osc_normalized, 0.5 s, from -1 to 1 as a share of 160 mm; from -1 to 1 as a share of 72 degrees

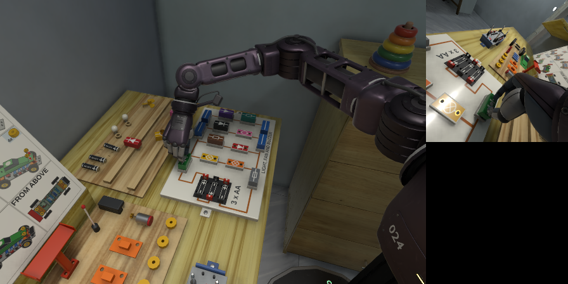R 455 -343 57, 0 0 -100, 33 94 0, 7, tips 13 25 103, 13 53 104, 5 37 62, -8 34 55, -17 33 50. Base. Camera 416 133 568, -6 -71 -70, -100 6 2

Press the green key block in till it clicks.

[-0.021, -0.028, -0.110, -0.004, 0.002, -0.001, 0.59, 0.000, -0.026, 0.006, -0.005, 0.035, 0.005, 0.000, 0.000, 0.000, 0.000, 0.000, 0.000, -0.006, 0.000, 0.000, 0.000, 0.000, 0.000]
